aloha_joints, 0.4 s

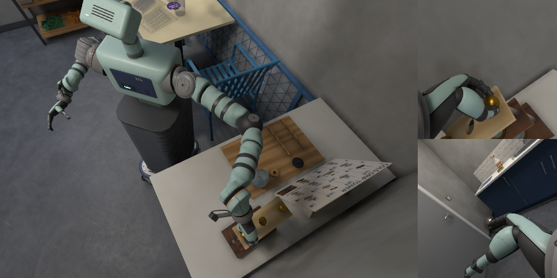R joints -46 36 17 139 68 -17 82, 297 -334 197, 67 73 -10, 69 -67 -28, 81, tips 13 -10 103, 18 89 104, 3 90 105. L joints 50 85 -31 77 87 -100 89, 510 602 303, -1 0 -100, -56 -83 0, 19, tips 14 -24 104, 20 -56 104, 5 -55 105. Torso joints 290. Base. Camera 628 492 1115, -46 -13 -88, -31 95 3
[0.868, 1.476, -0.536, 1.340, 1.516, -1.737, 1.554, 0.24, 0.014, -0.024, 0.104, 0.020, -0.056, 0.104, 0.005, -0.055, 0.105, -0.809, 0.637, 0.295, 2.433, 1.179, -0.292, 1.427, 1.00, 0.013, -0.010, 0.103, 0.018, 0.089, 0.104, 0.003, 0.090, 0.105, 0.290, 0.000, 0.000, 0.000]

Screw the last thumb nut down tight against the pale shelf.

[0.703, 1.477, -0.289, 1.149, 1.895, -1.423, 0.299, 0.05, 0.014, -0.044, 0.097, 0.019, -0.048, 0.102, 0.005, -0.045, 0.101, -0.807, 0.635, 0.295, 2.432, 1.178, -0.294, 1.428, 1.00, 0.013, -0.010, 0.103, 0.018, 0.089, 0.104, 0.003, 0.090, 0.105, 0.290, 0.000, 0.000, 0.000]
